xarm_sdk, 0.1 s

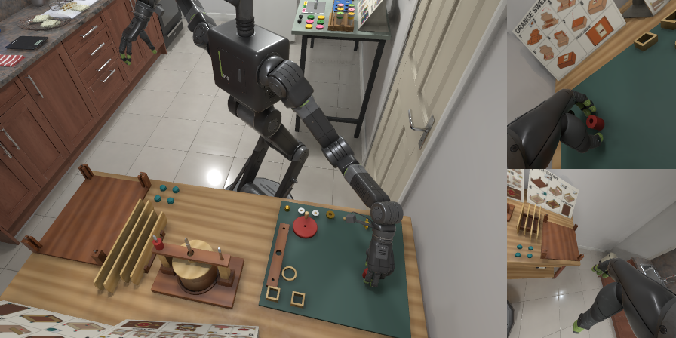R 271 -317 437, 0 0 -100, 100 0 0, 96, tips 15 -12 123, 21 106 124, 4 106 125, -13 107 122, -28 104 102. L 157 764 39, 0 0 -100, -79 -61 0, 42, tips 15 -18 124, 24 -76 126, 7 -75 125, -10 -41 65, -22 -39 59. Base. Camera 696 861 1042, -42 -52 -74, -74 67 -4
right.set_servo_cartesian([270.6, -316.9, 437.4, -180.0, 0.0, 90.0])
right.set_gripper_position(850)
right.move_thumb(14.9, -12.0, 123.1)
right.move_index(21.1, 105.6, 124.2)
right.move_middle(4.0, 106.3, 125.3)
right.move_ring(-12.5, 106.7, 121.6)
right.move_little(-28.2, 104.4, 102.2)
left.set_servo_cartesian([156.9, 764.2, 38.7, 180.0, 0.2, -52.5])
left.set_gripper_position(373)
left.move_thumb(14.6, -18.2, 124.3)
left.move_index(23.9, -75.9, 125.8)
left.move_middle(6.6, -74.8, 125.1)
left.move_ring(-9.9, -40.7, 65.4)
left.move_little(-21.6, -39.5, 59.2)
base.move(0.0, 0.0, 0.0)

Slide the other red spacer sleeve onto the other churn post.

right.set_servo_cartesian([270.6, -316.8, 437.4, -179.9, 0.0, 90.0])
left.set_servo_cartesian([157.0, 764.1, 39.2, 180.0, 0.2, -52.5])
left.set_gripper_position(311)
left.move_thumb(14.6, -24.2, 124.3)
left.move_index(23.8, -68.9, 124.8)
left.move_middle(6.6, -69.8, 125.1)
left.move_little(-21.4, -39.5, 59.3)
base.move(-0.1, 0.1, 0.0)
